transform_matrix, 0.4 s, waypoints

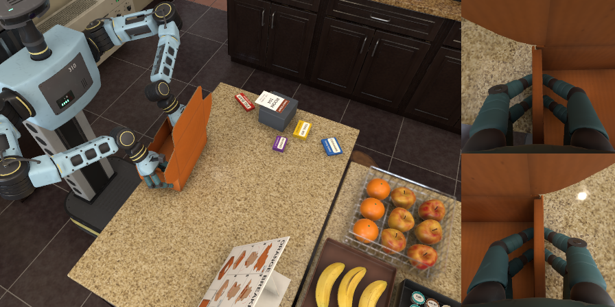R 565 -103 899, 56 3 -83, 12 -99 4, 3, tips 19 -10 130, 19 9 130, -19 9 128, -19 -11 128. L 540 127 900, 56 8 -83, 10 -99 -3, 3, tips 19 10 130, 19 -10 130, -19 -9 128, -19 12 128. Base. Camera 1046 -545 1883, -28 53 -80, 89 46 -1
right matrix: 0.817 0.123 0.563 0.565 0.125 -0.992 0.035 -0.103 0.562 0.042 -0.826 0.899; gripper: 0.003; thumb: 0.019 -0.010 0.130; index: 0.019 0.009 0.130; middle: -0.019 0.009 0.128; ring: -0.019 -0.011 0.128
left matrix: 0.823 0.103 0.558 0.540 0.070 -0.994 0.080 0.127 0.563 -0.027 -0.826 0.900; gripper: 0.003; thumb: 0.019 0.010 0.130; index: 0.019 -0.010 0.130; middle: -0.019 -0.009 0.128; ring: -0.019 0.012 0.128
base: 0.000 0.000 0.000

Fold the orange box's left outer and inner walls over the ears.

right matrix: 0.820 0.019 0.572 0.614 0.042 -0.999 -0.028 -0.113 0.570 0.047 -0.820 0.899; gripper: 0.000; thumb: 0.019 0.004 0.124; index: 0.019 -0.013 0.118; middle: -0.019 -0.003 0.122; ring: -0.019 -0.002 0.123
left matrix: 0.824 0.017 0.567 0.599 -0.002 -0.999 0.033 0.118 0.567 -0.029 -0.823 0.898; gripper: 0.000; thumb: 0.019 -0.005 0.124; index: 0.019 0.012 0.120; middle: -0.019 0.002 0.123; ring: -0.019 0.003 0.124
